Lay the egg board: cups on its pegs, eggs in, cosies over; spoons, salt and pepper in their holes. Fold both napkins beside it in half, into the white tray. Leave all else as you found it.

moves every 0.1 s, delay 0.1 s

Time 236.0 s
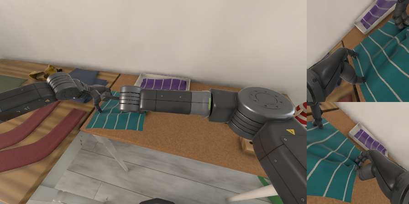C548 R486611336500600501521498598006t518549617i524575625m506565622r490541558l479540553e558559292 L437611349500600501468501405078t515497624i523401626m507407625r490460566l479461559e375554269 E512536

Rt500506498i499489498m500494499r499501499l500501499 Lt502470497i500510502m500514499r500500497
Rt500506499i499491499m500494499r499501499l500501499 L500503499t502468496i499512503m499515499l501500497
Rt500507498i499491498m500493498 Lt502473494i499515500m499513498r500500497
R501504497t500508497i499490498m500492498r500501499 Lt501484495i499518499m500512498r500500497l501499498
R501504497t500509497i499490498r500502499 Lt501490497i500518498m500511498r500500497l500500498
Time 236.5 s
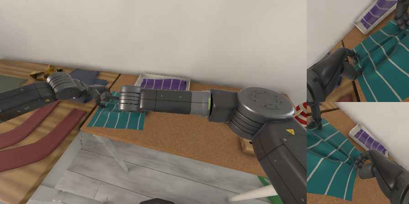C548 R485611336500600501521499598000t518551618i523569624m506563623r490542557l478541551e558559292 L438610349500600502468502405031t517462620i523408628m506425623r490460562l479461556e375554269 E512536

R501499499500500500500 L501499499500500500500t500493498i500516498m500509499r500500497l500500498
Rt500510496i499490498m500491497 Lt500493499i499515498m500508499r500500497l500500498
Rt500510495i499490498m499490497 Lt500492498i499514498m500508499l500499498
Rt501511494i499490497m499490496 Lt501491498i500510498m500508499r500499498l500499498
Ri499490497m499490496 L501498499t501492498i500508498m500508499l500499498
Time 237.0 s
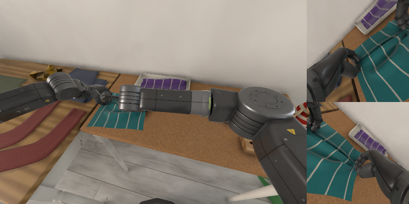C548 R485610336500600502521498598000t517551619i523567625m506562624r490543556l478541551e558558291 L438610349500600502468502405000t517450617i522430624m506439621r490460558l479460553e375554269 E512536

Rt501512494m500490496 Lt500493498i500506499m500508499
Ri499490497 Lt500492497i500506499m499509498r499499499l500499499
Lt500491496i499507499m499509497
Rm500489496 Lt501489495i499508498m499510496r499499499
Lt501488495m500510496r500498499
Ri499489497
Rt501513494 Li499508498
Lt501487494i499509498m500511495
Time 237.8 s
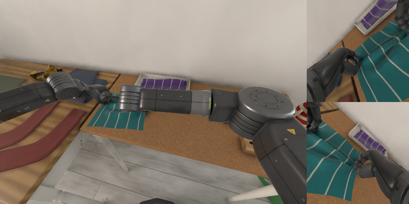C548 R485610336500600502521498598000t518551620i524566625m506561625r490543556l478541551e558558291 L438610349500600502468502405000t517448619i523434625m506442624r490457556l478458551e375554269 E512536

Rm499489495
Rt501514493
L500501499t501487493i499510497m499512494
hold
L500502499
hold
R501503499
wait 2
R501499498 L501499499
R501496498 L501496499
R501493499 L501492499
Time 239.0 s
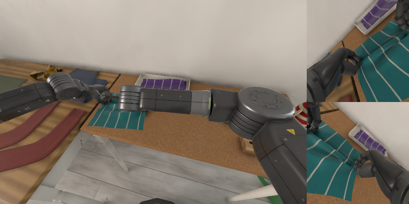C548 R485610336500600502521498598000t518551620i524566625m506561625r490543556l478541551e558558292 L438610349500600502468502405000t517448619i523434625m506442624r490457556l478458551e375555269 E512536

R501490499 L500489499
R501488498i498488497 L500487499
R501487498 L500487499
R501488499 L501487499
R501490499i499488496m500489495 L501488499
